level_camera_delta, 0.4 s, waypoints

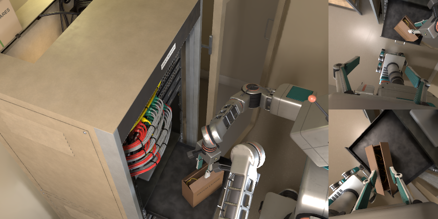R 100 1440 769, -11 99 -8, -58 0 81, 46. L 197 1177 530, 0 100 0, 41 0 91, 144. Camera 1645, -4 79 62, 100 6 0

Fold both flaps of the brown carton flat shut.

R500499500500500500488
